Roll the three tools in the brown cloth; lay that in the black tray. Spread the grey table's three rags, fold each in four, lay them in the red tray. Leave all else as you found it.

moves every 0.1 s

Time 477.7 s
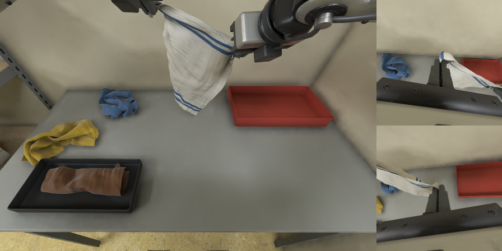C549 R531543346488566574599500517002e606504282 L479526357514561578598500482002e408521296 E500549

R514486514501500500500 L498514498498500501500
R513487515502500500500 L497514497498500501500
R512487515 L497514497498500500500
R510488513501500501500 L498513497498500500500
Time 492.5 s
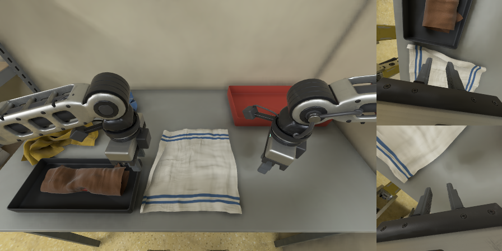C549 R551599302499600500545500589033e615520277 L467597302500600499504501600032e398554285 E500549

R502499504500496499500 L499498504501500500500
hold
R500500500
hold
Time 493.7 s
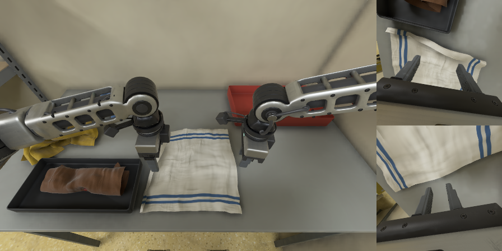C549 R539608310501600500516500599030e603522290 L478606311500600500500500600079e408558290 E500549

R486517509500490501500 L514517511
R489517506501492501500 L511517509
R491518504501494500500 L509517507
R493520503500495500500 L508518505
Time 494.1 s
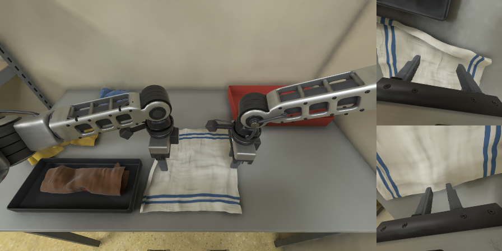C549 R535616313500600500505500600030e597526295 L483613315500600500500500600079e414561292 E500549

R494520503500496500500 L507518504
R495515502500497500500 L505516503
R497510501500498500500 L502513502
R499505501 L498510501
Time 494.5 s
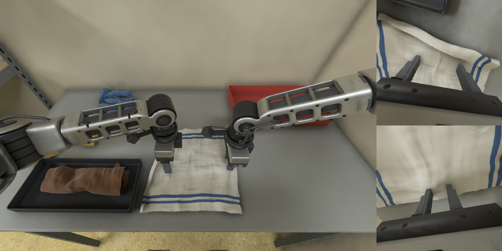C549 R533621313501600500501500600030e593530297 L484619316500600500500500600079e417564292 E500549

R500503500 L494507500
L490504501
L489501501
L488500501
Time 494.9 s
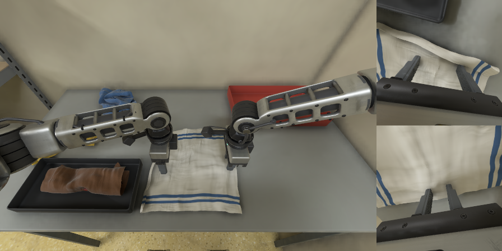C549 R533621314501600500501500600030e593530297 L480621316500600500500500600079e414564290 E500549

L487500500
L486500500
L486500500
L487500500
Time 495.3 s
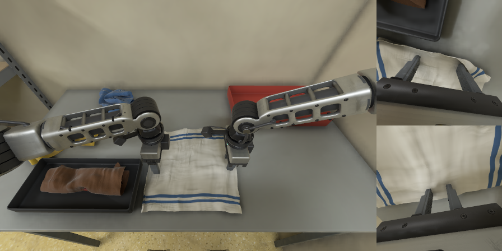C549 R533621314501600500501500600030e593530297 L474621316500600500500500600079e409563288 E500549

L487500500
L487501501
L487501501
L490500500
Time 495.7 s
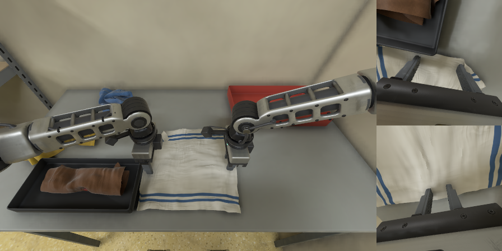C549 R533621314501600500501500600030e593530297 L469621316500600500500500600079e405562285 E500549

L493499500500500500490
L496494500
L498489499500500500490
L500485499e498491503
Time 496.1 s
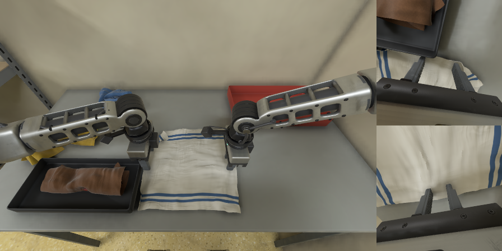C549 R533621314501600500501500600030e593530297 L467618316500600500500500600059e402561285 E500549

L501484499
L500489499
hold
hold
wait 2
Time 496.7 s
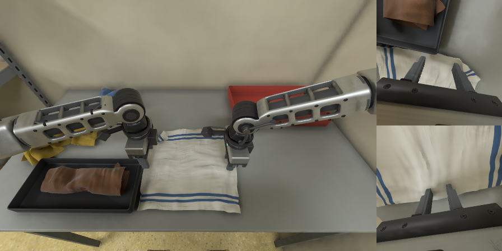C549 R533621314501600500501500600030e593530297 L467614315500600500500500600059e402559285 E500549

L507499506500504500491
L513499512500508500476
L518499517500511500500
L520499519500512500485
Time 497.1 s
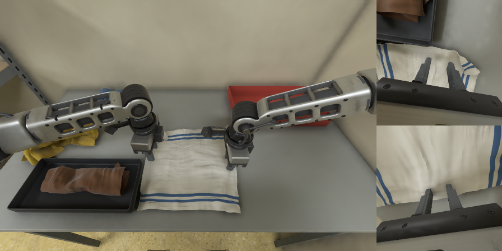C549 R533621314501600500501500600030e593530297 L472614320500600500510500599035e407558289 E500549

L521498520500513500500
L521498520500514500490
L520499518500513500500
L518500515500511500496
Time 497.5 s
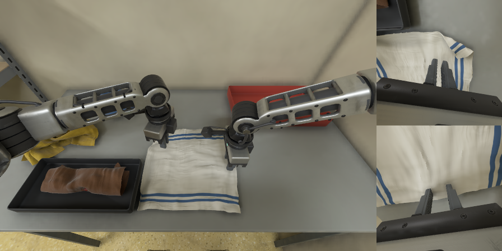C549 R533621314501600500501500600030e593530297 L481613328500600500529500596010e417557295 E500549

L516505512500509500500
L514511510501508500495
L511516508501506500500
L507517506500504500500
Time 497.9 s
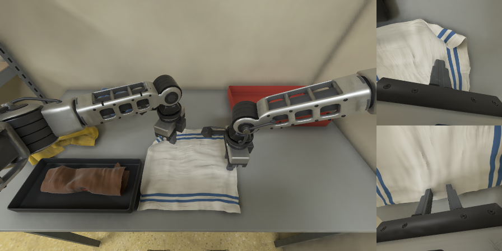C549 R533621314501600500501500600030e593530297 L487617332500600500541500591000e424558297 E500549

L500513505
L493509505500501500500
L488504506
L485501508
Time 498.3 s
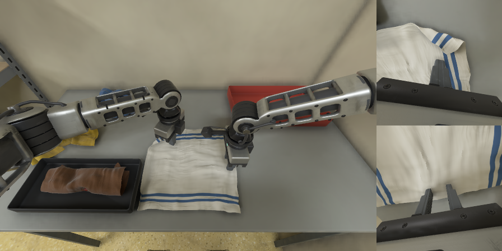C549 R533621314501600500501500600030e593530297 L485621334499600500543500590000e424559297 E500549

L483500509
L482500509
L482500510
L483500510
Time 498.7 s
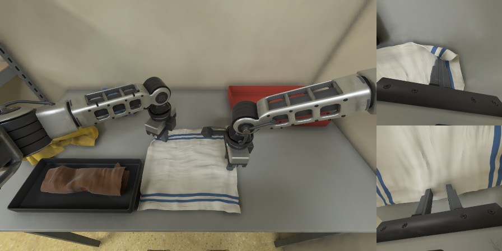C549 R533621314501600500501500600030e593530297 L477621338500600500543500591000e420559296 E500549

L483501510
L483501510
L483500510
L484500509
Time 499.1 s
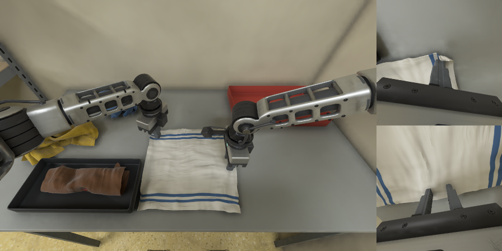C549 R533621314501600500501500600030e593530297 L470621342500600500542500591000e417558295 E500549

L486500508
L489500505500500500510
L493494502500498500507
L495488499500496500504
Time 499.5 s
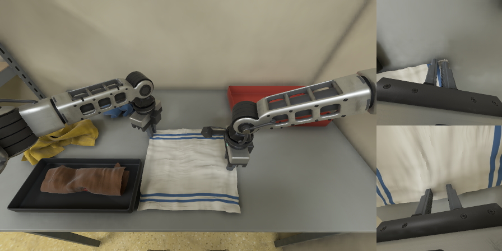C549 R533621314501600500501500600030e593530297 L465620344500600500542500591004e414557294 E500549

L497484496500495500500e491491499
L498484493500493500507
L501489487500491500500
L503495479500489500506
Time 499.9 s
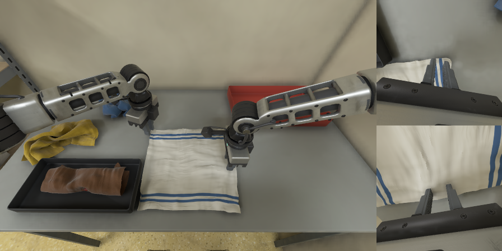C549 R533621314501600500501500600030e593530297 L465614341500600500532500595016e411554293 E500549

L506499470500488500500
L509499463499487500506
L510499459499486500500
L510499458500486500504
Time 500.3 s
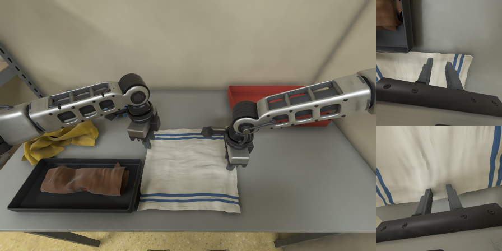C549 R533621314501600500501500600030e593530297 L468613326500600500514500599028e406557289 E500549

L509499463500488500500
L507500471499491500500
L504500484499495500500
hold
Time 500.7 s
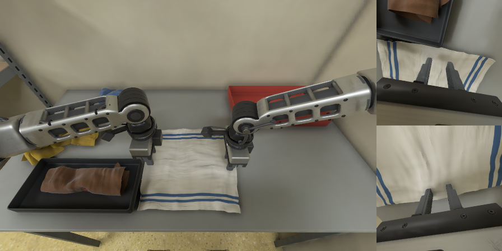C549 R533621314501600500501500600030e593530297 L471613314500600500500500600032e404559287 E500549

hold
hold
hold
hold
L501501501
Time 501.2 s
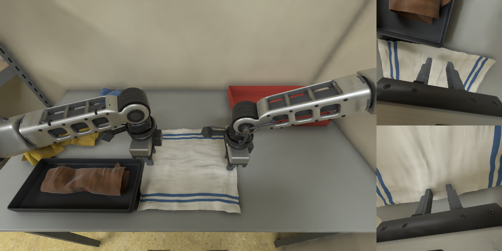C549 R533621314501600500501500600030e593530297 L471613314500600500500500600032e404559287 E500549

hold
hold
hold
L501505500
L501511500
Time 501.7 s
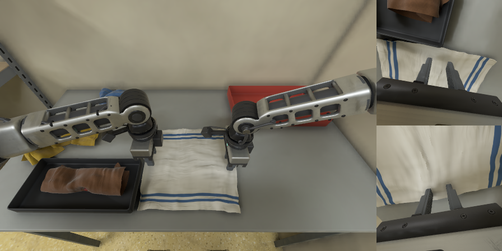C549 R533621314501600500501500600030e593530297 L471614314500600500500500600032e404559287 E500549

L502516500
L502517500500500500497
L502516500
L502513500
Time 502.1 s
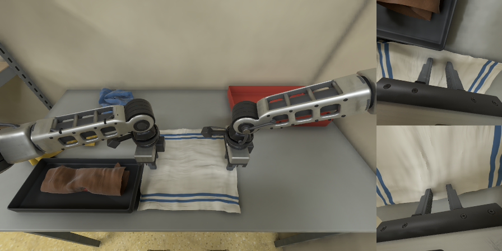C549 R533621314501600500501500600030e593530297 L472621314500600500500500600029e406562286 E500549

L501508500
hold
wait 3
R500503500500499500497 L500504500500500500497
R500503500500499500492 L500504500500500500492
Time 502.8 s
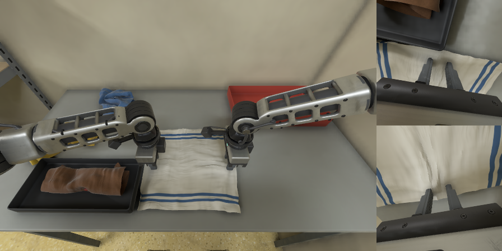C549 R533621314501600500500500600028e593530297 L472621314500600500500500600027e406563286 E500549

hold
R501503500500501501495 L500504500500500500496
hold
R501503500500500500493 L499503500500500500493
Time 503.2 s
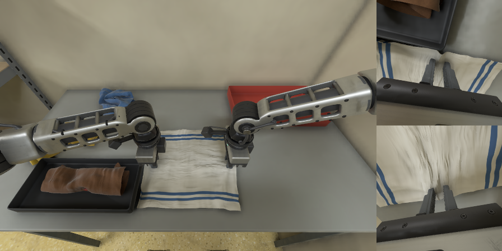C549 R533621314500600500500500600019e593531297 L472621314500600500500500600019e406563286 E500549

hold
R501503499499500500496 L499503500499500500495
Le499498501
R501503499500500500495 L499503500500499500495
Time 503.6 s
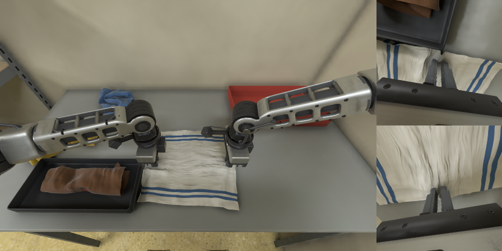C549 R533621314500600500500500600010e593530297 L473621314500600500500500600011e406562286 E500549

R501503499500500500495 L499503500500499500495
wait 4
R501502500
hold
hold
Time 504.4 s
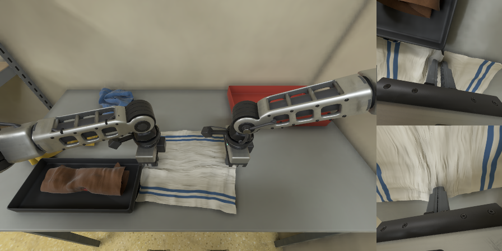C549 R533621314500600500500500600000e593530297 L473621314500600500500500600008e406562286 E500549

R501499499
R501496499
R501494500
R500493501500501500520
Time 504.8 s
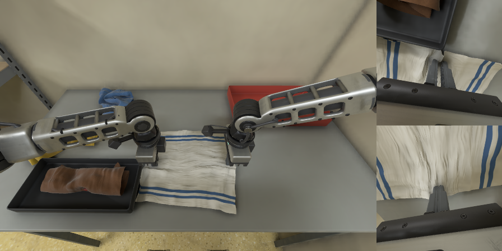C549 R533619313500600500500500600004e594530297 L472621314500600500500500600008e406562286 E500549

R499494500
R498496500500500500526
R498498500
R498498500
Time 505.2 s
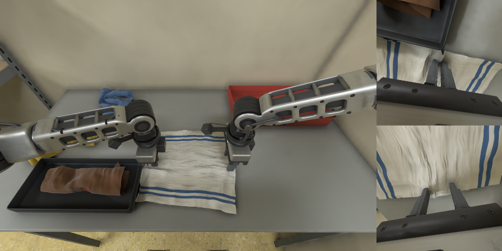C549 R533618313500600500500500600045e594529297 L472621314500600500500500600008e406562286 E500549

hold
hold
hold
R500505499e496499502
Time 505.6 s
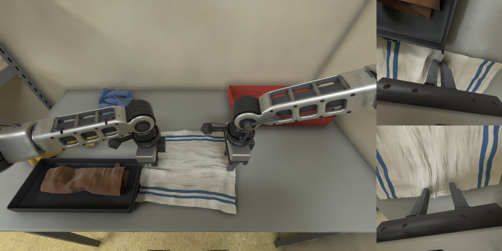C549 R532618313500600500500500600045e594529297 L472621314500600500500500600008e406562286 E500549

R499509497e497502503
R499510496
R499509495
R499506497
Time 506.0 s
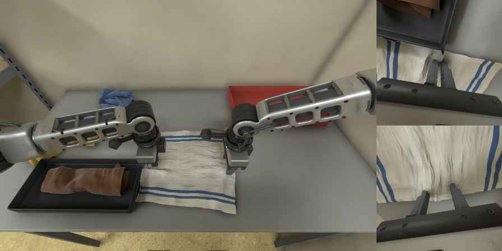C549 R532622312500600500500500600044e593530297 L472622314500600500500500600008e406562286 E500549

hold
hold
R500502500500500500497
R500502500500500500490
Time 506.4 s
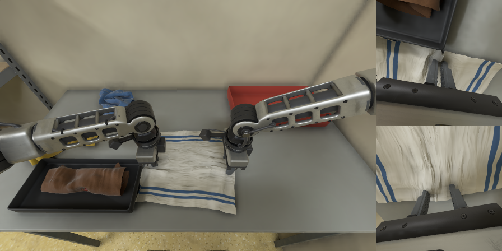C549 R532622312500600500500500600035e593530297 L472622314500600500500500600008e406562286 E500549

hold
R500502500500500500496
R499502500
R499502500500500500494
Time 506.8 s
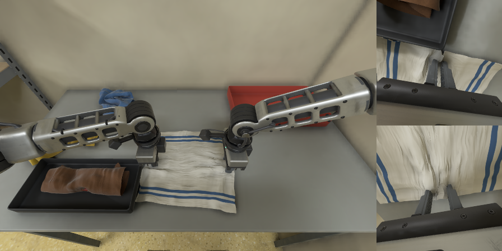C549 R531622311500600500500500600025e592530298 L472622314500600500500500600008e406562286 E500549

hold
R500502500500500500494
hold
R499502500500500500494
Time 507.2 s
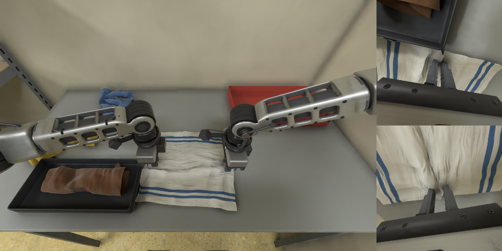C549 R531622311500600500500500600014e592530298 L472622314500600500500500600008e406562286 E500549

hold
R500502501500500500496
R500502500
R500502500499500500495
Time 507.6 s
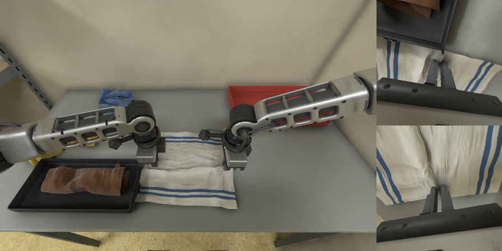C549 R531622311500600500500500600003e592530298 L472622314500600500500500600008e406562286 E500549

R499502500499500500495
hold
hold
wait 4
R500497500 L499498499
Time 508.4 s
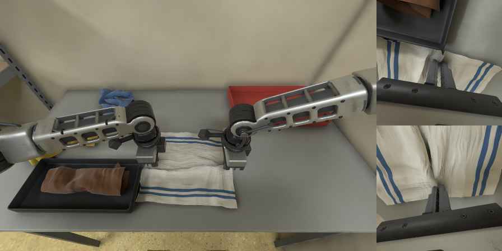C549 R531621311500600500500500600003e592530298 L472622314500600500500500600008e406562286 E500549

R501492501 L500493499
R501487501 L501486500500501500500
R501484500 L501483500
R501482501 L501481500
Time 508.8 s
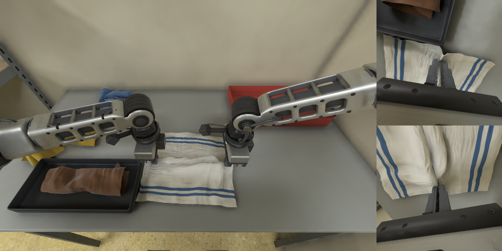C549 R531616312500600500500500600003e593528297 L473616314500600500501500600008e406560287 E500549

R501480501 L501480500
R501479501 L502479500
R501479501 L501479500
R501477502 L502476501
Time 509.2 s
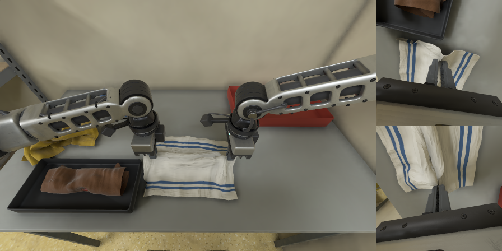C549 R532607312500600500500500600003e595523295 L473607314500600500501500600008e406557289 E500549

R501474502e502483496 L501474501
R502471503 L502471502
R502469505 L501469504
R501469506 L502469505e504481509
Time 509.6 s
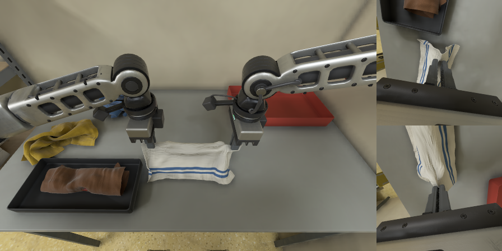C549 R532594314500600500500500600003e597516293 L474594315500600500501500600008e406552292 E500549

R501471507 L501472506e501474509
R501476508 L501476507e501478507
R501482509 L501482508e503486505
R501488512501500500500 L501487510
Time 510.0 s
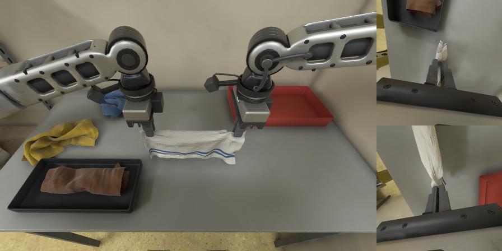C549 R533585317500600500500500600003e598512292 L475585318500600500501500600008e407544295 E500549

R501492515 L501491513501500500500
R501494519502500499500 L501494518502500500500
R501494523502500499500 L501495523502499500500
R501494528503500500500 L501495527503500500500
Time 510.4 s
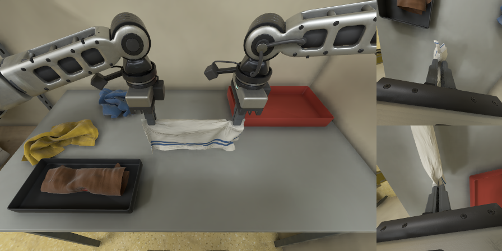C549 R533582326501600502500498600003e596511293 L475582326500600502500498600008e410542296 E500549

R501495531503500500500 L501495530504500500500
R501496532504500500500 L501495531504500500500
R501497532504500500500 L500496533504500500500
R501497532504500500500 L501497532504500500500
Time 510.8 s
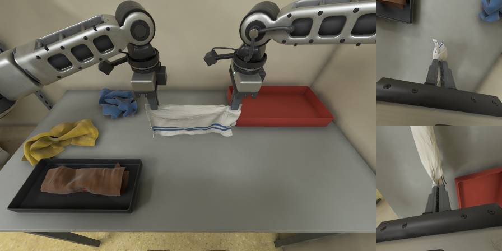C549 R533580339500600507500493600003e592512295 L475580340500600507500493600008e414540299 E500549

R501497532504500500500 L501497532504500500500
R501497529504500500500 L501497529504500500500
R501497526504500500500 L500497526504500500500
R501497522503500500500 L500498521
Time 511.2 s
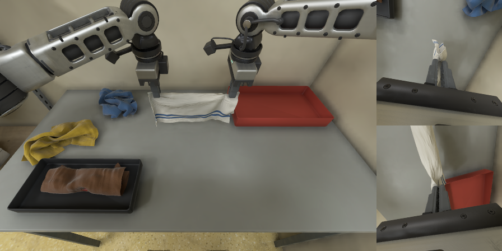C549 R534579351500599512500488599003e588513298 L475579352500599512500488599008e419538301 E500549

R501498517502500500500 L500498517502500500500
R500499510 L501499510
R500500503501500500500
R500500500 L500500500
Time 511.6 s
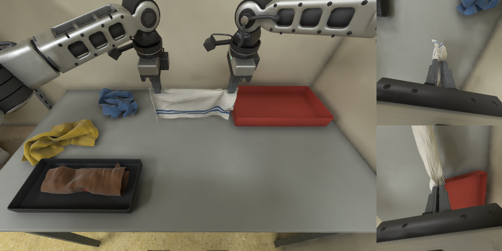C549 R534578355500599514500486599003e586514299 L476578355500599514500486599008e421537302 E500549

hold
hold
hold
hold
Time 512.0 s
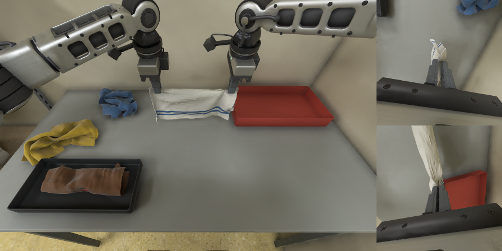C549 R534578355500599514500486599003e586514299 L475578355500599514500486599008e421537302 E500549

L500500499
hold
hold
hold
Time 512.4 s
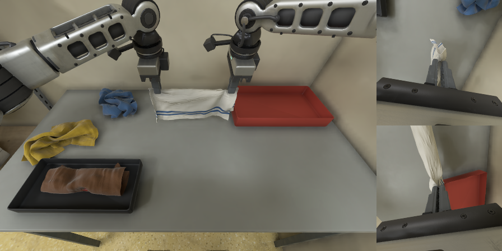C549 R534578355500599514500486599003e586514299 L475578355500599514500486599008e421537302 E500549

hold
hold
hold
hold
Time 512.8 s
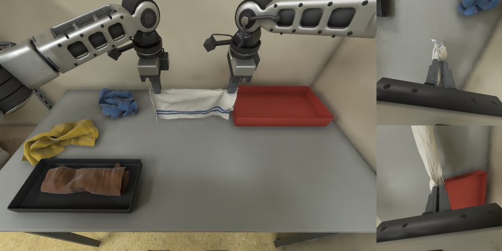C549 R534578355500599514500486599003e586514299 L475578355500599514500486599008e421537302 E500549

hold
hold
R500504503502500500500e499498500 L500503503502500500500
R500507506503500500500 L500507506504500500500
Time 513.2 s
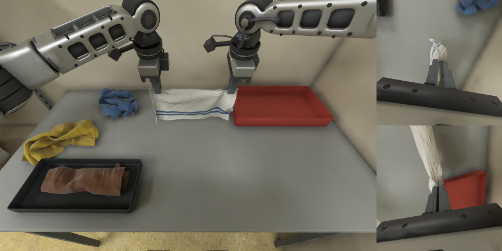C549 R534579356500599516500484599003e586513299 L476579356500599515500485599008e421537302 E500549

R500509507504500500500 L500510507505500500500
R500511506505500500500 L500511506505500500500
R500512500506500500500 L500512501505500500500
R501512494505500500500 L500512494505500500500
